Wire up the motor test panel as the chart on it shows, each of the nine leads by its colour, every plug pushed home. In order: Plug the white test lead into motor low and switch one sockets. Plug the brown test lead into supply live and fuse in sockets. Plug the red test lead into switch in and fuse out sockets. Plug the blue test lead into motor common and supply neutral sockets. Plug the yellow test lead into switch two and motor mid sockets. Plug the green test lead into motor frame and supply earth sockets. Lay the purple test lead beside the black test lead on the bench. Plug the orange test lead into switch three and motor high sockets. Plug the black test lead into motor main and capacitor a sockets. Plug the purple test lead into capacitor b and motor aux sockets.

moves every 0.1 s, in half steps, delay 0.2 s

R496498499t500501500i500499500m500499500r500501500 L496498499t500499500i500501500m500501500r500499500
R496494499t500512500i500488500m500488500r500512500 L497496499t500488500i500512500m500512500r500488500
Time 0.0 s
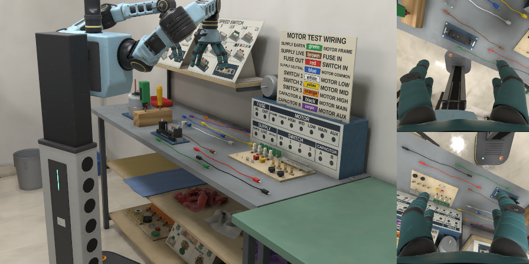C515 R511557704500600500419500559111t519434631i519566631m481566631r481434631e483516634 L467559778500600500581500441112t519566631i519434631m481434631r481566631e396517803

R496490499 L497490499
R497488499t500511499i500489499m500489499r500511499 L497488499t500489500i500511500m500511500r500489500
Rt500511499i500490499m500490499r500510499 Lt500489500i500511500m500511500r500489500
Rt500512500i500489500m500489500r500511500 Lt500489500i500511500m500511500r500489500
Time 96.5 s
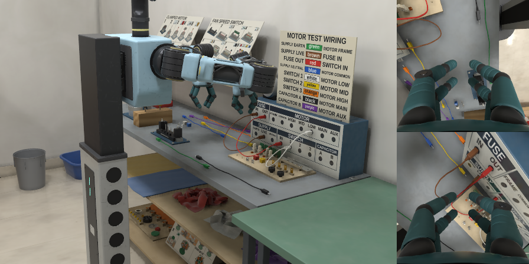C515 R550605729517592537597492476020t518482631i519518631m481518631r481482631e550558633 L506605745500600500404500471020t519518631i519482631m481482631r481518631e453557799

R499500503
hold
hold
hold
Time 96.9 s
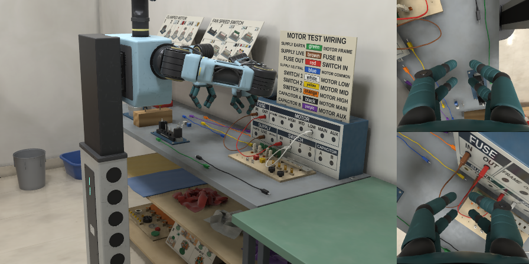C515 R550606732518590539591500458020t518482631i519518631m481518631r481482631e550560634 L506605745500600500404500471020t519518631i519482631m481482631r481518631e453557799

hold
hold
L497500497
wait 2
L499498498
L499498498
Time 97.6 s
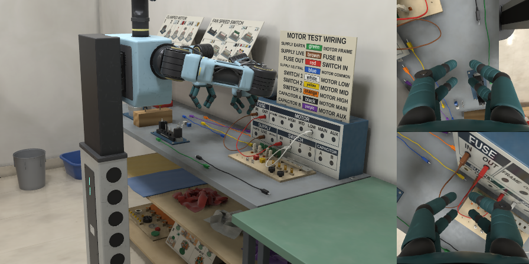C515 R550606732518590539591500458020t518482631i519518631m481518631r481482631e550560634 L506605744500600500404500471020t519518631i519482631m481482631r481518631e453557799

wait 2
B500502499
B498509497
R497500499 B496520493
B494531489
B493541485
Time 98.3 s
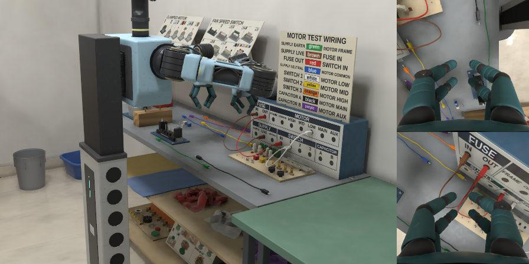C515 R550606732518590540591500458020t518482631i519518631m481518631r481482631e549560635 L506604745500600500404500472020t519518631i519482631m481482631r481518631e452557800

B492549483
B491556480
B490561478
B489565476
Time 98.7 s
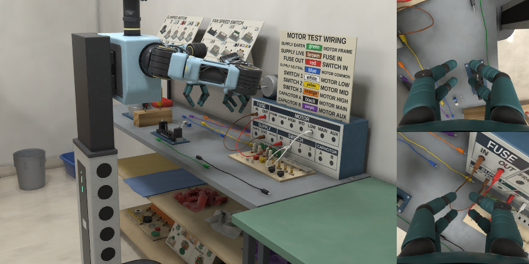C515 R541606740520590539589500454020t518482631i519518631m481518631r481482631e537560643 L498604755500600500403500476020t519518631i519482631m481482631r481518631e447557811

B489567475
B489568475
B489566477
B490562478
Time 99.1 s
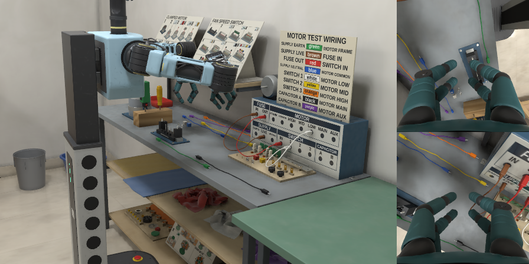C515 R528606754523590537586500449020t518482631i519518631m481518631r481482631e517560657 L486604771500600500402500482020t519518631i519482631m481482631r481518631e439557831

B491556480
B492550482
B493542485
B494532488
